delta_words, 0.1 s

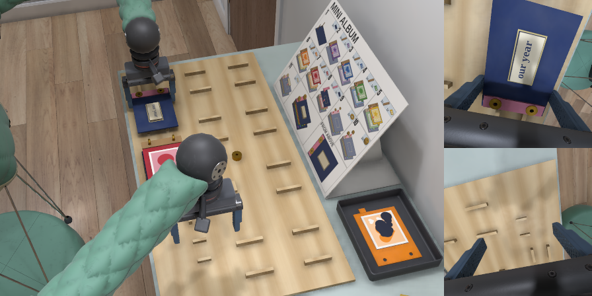R -50 933 668, 0 100 0, -97 0 -23, 110. L -212 1033 1172, 0 100 0, -97 0 -23, 105. Camera 1065, -1 72 69, 100 2 0

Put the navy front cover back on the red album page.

R right 0 L right 1 up 14 close 10
